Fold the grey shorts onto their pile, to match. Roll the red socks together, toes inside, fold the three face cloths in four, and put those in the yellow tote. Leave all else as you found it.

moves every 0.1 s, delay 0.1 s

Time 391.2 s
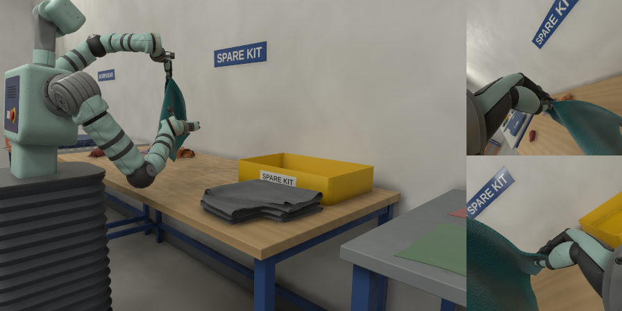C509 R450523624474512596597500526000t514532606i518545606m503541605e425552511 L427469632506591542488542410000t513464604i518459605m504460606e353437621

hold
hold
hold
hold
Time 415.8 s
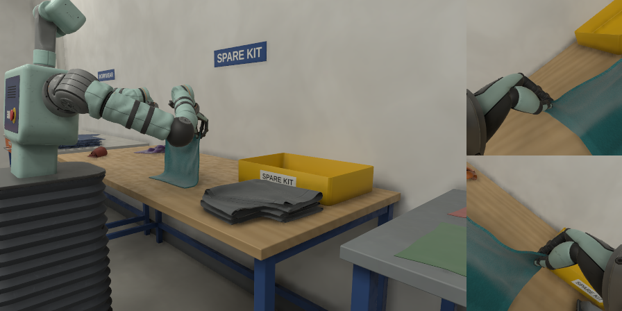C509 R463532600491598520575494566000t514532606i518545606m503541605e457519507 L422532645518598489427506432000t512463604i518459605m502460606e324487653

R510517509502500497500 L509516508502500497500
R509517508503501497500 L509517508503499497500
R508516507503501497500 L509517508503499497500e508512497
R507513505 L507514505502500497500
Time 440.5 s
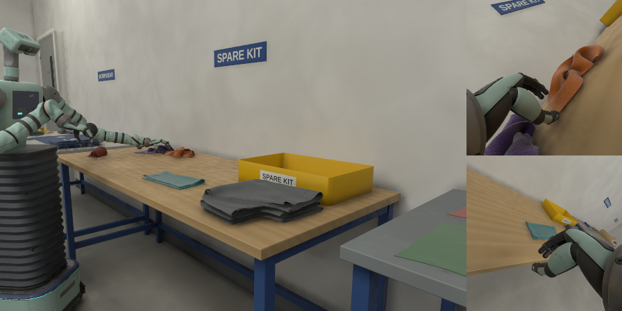C509 R335542619519596519598483491021t512522604i517556605m504556605e266539559 L386575798567574504426567496039t513485604i518434605m503434605e276539767

L506500503500493500500
L506500503500494500500t499505500
L506500503t499506500
L506500503500498500500
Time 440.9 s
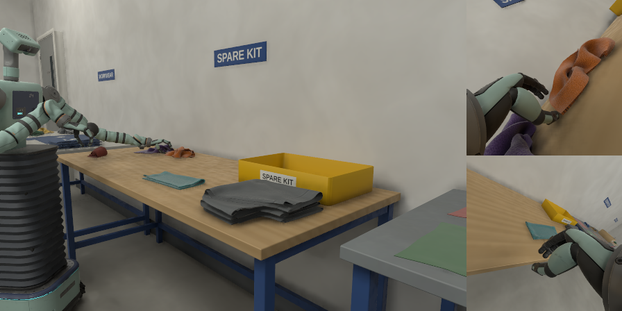C509 R335542619519596519598483491021t512522604i517556605m504556605e266539559 L389575800566574509426567490039t513486604i518434605m503434605e279538765

L507500502t498507501
L507500501
L507500499
L507501498
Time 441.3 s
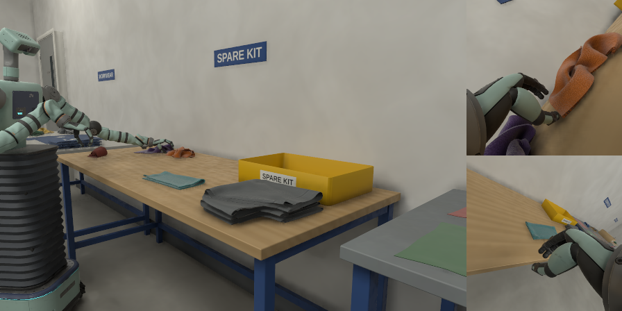C509 R335542619519596519598483491021t512522604i517556605m504556605e266539559 L392575801566575510426567488039t513486604i518434605m503434605e285535763

L507501498t499507500
L506501497
L506501496t501508500
L505501495t502508501
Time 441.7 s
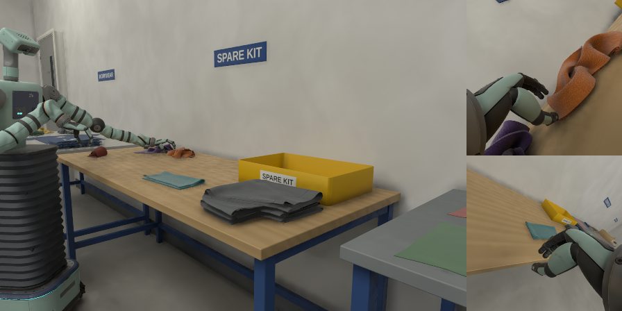C509 R335542619519596519598483491021t512522604i517556605m504556605e266539559 L395575800566575510426567488040t511486604i518434605m503434605e291531761

L503500494
L500500493t503508501
L498501494t505508501
L497500495
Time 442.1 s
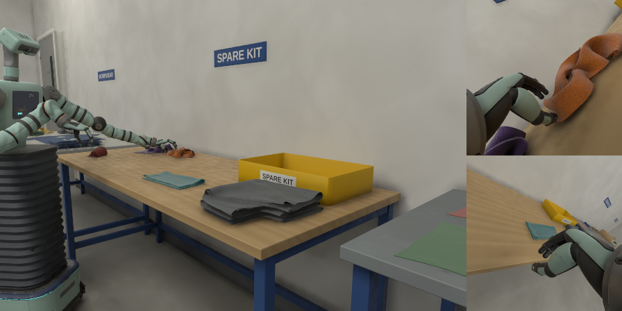C509 R335542619519596519598483491021t512522604i517556605m504556605e266539559 L397575798566575510426566489039t509486604i518434605m503434605e292530760

L497500496500500499500t506510501
Lt506510500
Lt506510500
hold
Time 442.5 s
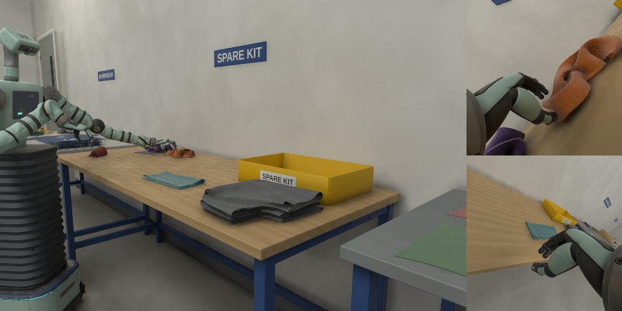C509 R335542619519596519598483491021t512522604i517556605m504556605e266539559 L397575797566574510427567489039t511486605i518434605m503434605e290533760

Lt505511500
L498501499499499502500t502501500i500504500m500504500
L499501499498498507500t500497500i500505500m500505500
L501501499498497512500t500497500i500505500m500505500
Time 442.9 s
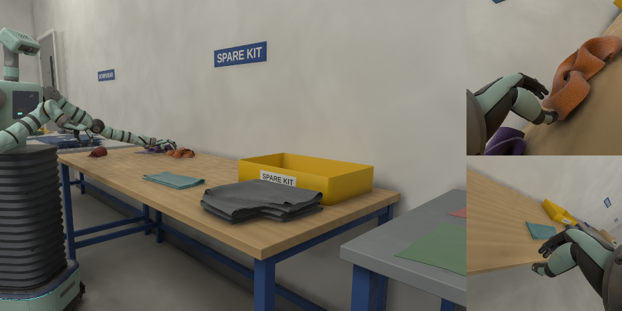C509 R335542619519596519598483491021t512522604i517556605m504556605e266539559 L397575797565575510426566488038t513485604i518435605m503435605e290533760

L501501499498498513500t500497500i500505500m500505500
L500501499498499513500t500498500i500505500m500505500
L499501500498499513500t500498501i500505500m500505500
L498501502497499513500t500499501i500505500m500505500
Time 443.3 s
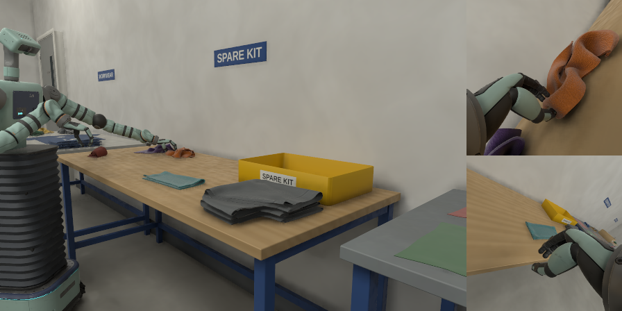C509 R335542619519596519598483491021t512522604i517556605m504556605e266539559 L397577796548587509414549484023t513478604i518442605m503442605e291526766

L498501502497499512500t500499501i500505500m500505500
L498500499498500509500t499499501i500505500m500505500
L497500498499500507500t499499501i500506500m500505500
L497500498499500505500t499498501i500506500m500505500
